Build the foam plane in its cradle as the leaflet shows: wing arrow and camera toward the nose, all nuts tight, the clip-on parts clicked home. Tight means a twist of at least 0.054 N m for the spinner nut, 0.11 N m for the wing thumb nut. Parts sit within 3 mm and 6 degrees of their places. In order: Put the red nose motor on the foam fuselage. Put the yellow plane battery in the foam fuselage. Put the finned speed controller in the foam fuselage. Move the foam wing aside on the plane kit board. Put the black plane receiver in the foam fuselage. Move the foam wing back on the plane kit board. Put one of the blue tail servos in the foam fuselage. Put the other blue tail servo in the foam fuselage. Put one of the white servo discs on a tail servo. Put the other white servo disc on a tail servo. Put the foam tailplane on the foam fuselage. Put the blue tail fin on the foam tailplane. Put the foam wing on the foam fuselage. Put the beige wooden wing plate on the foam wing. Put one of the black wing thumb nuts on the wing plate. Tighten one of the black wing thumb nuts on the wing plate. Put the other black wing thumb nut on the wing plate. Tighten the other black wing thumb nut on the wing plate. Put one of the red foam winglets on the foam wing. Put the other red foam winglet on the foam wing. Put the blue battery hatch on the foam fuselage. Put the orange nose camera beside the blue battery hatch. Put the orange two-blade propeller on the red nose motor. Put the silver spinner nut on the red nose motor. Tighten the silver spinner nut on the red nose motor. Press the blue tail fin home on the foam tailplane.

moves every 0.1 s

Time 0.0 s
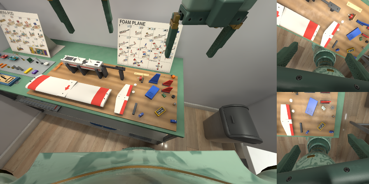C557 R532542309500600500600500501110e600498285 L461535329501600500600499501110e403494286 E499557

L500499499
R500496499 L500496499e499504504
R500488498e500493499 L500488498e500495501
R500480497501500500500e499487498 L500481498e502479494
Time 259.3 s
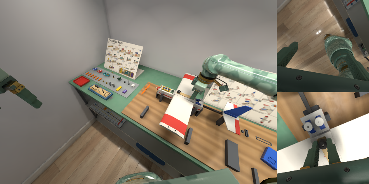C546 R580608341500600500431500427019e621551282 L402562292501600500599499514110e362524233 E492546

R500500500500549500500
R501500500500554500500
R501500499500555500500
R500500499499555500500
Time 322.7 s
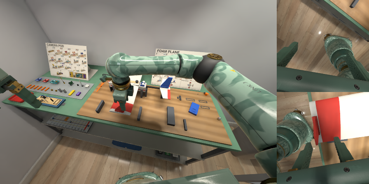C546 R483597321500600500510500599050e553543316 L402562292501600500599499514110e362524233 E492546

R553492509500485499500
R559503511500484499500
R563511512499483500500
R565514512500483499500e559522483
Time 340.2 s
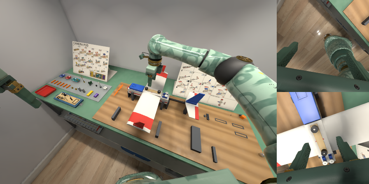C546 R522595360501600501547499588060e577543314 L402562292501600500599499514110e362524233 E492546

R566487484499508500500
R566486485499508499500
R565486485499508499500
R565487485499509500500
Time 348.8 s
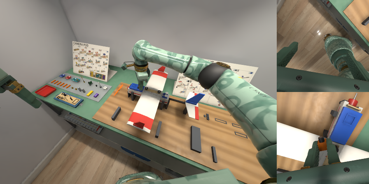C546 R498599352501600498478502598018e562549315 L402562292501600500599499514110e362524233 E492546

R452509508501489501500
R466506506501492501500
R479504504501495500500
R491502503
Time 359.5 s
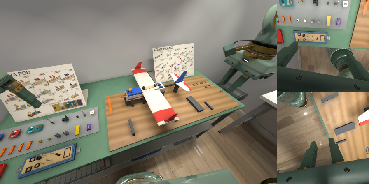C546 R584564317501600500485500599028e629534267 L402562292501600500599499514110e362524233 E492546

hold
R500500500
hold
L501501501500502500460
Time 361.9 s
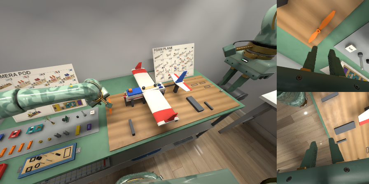C546 R584565317501600500485500599028e629534267 L440620343486590541422515440026e388553280 E492546

L517524523502531516500
L514519518502524513500
L510513512502517509500
L505507506501510505500
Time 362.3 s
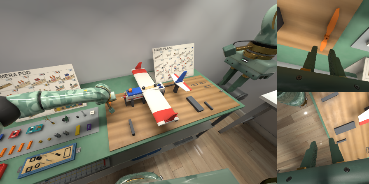C546 R584565317501600500485500599028e629534267 L445627350485587547406502466026e396558285 E492546

L501502503501504502500
hold
L500500499
hold
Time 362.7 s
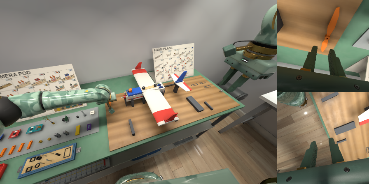C546 R584565317501600500485500599028e629534267 L445628350485587548405501469026e397558285 E492546

L499501499
L499502500
L498505499500499501500
L497508498
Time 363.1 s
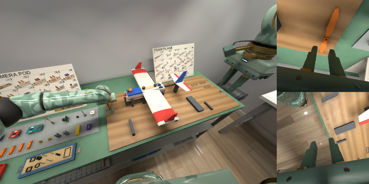C546 R584565317501600500485500599028e630534267 L445629350484586548405500469026e397559285 E492546

L497511498
L498513499
L499514500
L500515500
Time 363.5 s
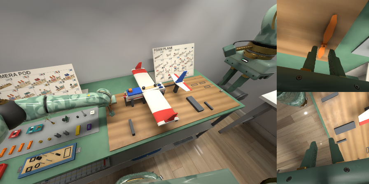C546 R584565317501600500485500599028e629534267 L444636350484586548405500468026e397562285 E492546

L500512499
L500505499500500500500
hold
hold
L500500500500500500474
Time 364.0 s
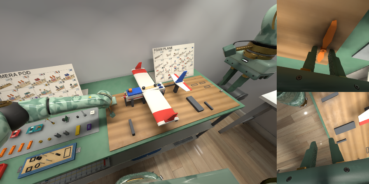C546 R584565317501600500485500599028e629534267 L444638350484586548405500468026e398564285 E492546

hold
hold
hold
hold
hold
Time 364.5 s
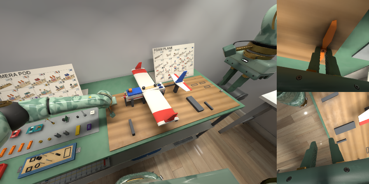C546 R584565317501600500485500599028e629534267 L444638350484586548405500468013e398564285 E492546

L500497499e499495502
L500493499500499498500
L502485501500496494500
L503479501500493489500
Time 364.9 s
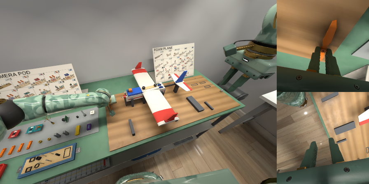C546 R584564317501600500485500599028e629534267 L444634350487587547407505465013e397561285 E492546

L506476500501489481500
L507477501500485474500
L509480501498482469500
L510484501497480467500
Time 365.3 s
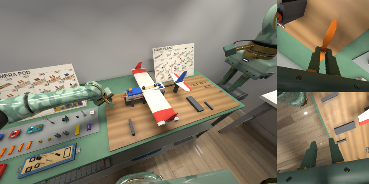C546 R584564317501600500485500599028e630534267 L448625350510588546426538444013e390559280 E492546

L511486501494479466500
L511487501491480465500
L510487501489481465500
L510487501487481466500
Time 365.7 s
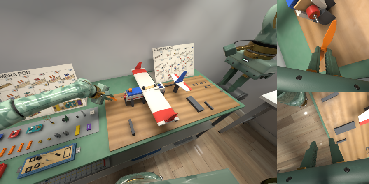C546 R584564317501600500485500599028e630534267 L452619351540581543471555422013e384562274 E492546

L510487500484482467500
L510488500481484468500
L509489501479485469500
L509491500478486470500
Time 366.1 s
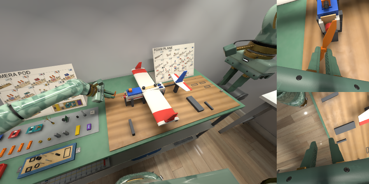C546 R584564317501600500485500599028e629534267 L456614352566567535515534407013e383566271 E492546

L508493500479489473500
L507495500481492477500
L505497500486494483500
L503499499491496490500
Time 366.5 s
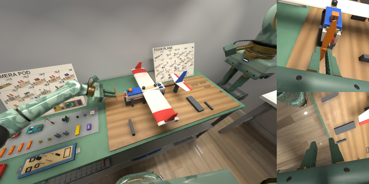C546 R584564317501600500485500599028e629534267 L459613352580552529532504405013e386572271 E492546

L502500499495498495500
hold
hold
hold
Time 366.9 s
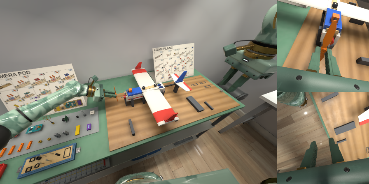C546 R584564317501600500485500599028e629534267 L459613351581551528533500405013e386573271 E492546

R495503504500500500504 L501501499
R488507510 L503503498
R479512519501498500500 L505507496
R471517526501497500500 L507510495501501499500
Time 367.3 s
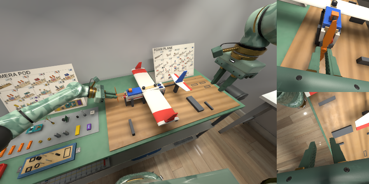C546 R578568323501600500484500599032e627534272 L460615350581551528532500405013e387574271 E492546

R463523533500497500500 L509511495
R457527538500497500500 L510510495
R454528540501496501500 L509507497
R454528540501496501500 L508503499e502499503
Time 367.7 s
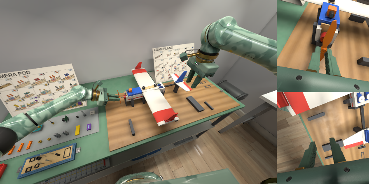C546 R560580339501600499479501598032e615537290 L464619349582550528532501405013e388577270 E492546

R455528539501496501500 L506501500
R454528540501496500500 L505500501
R454528540502496500500 L504500501
R455527540502496501500 L503499500
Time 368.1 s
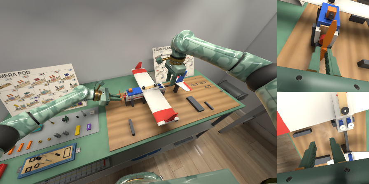C546 R544590354502600499474501596032e596544306 L466619350582550528532501405013e389576271 E492546

R459524536502497501500 L502499500
R465521530501497500500
R475515522
R484509514502499500500
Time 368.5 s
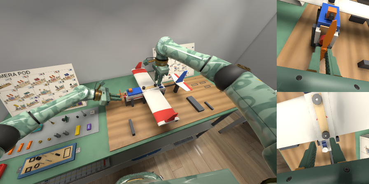C546 R528600367502600499470502595032e576550313 L467619350582550528532501405013e390576272 E492546

R493504507
hold
hold
hold
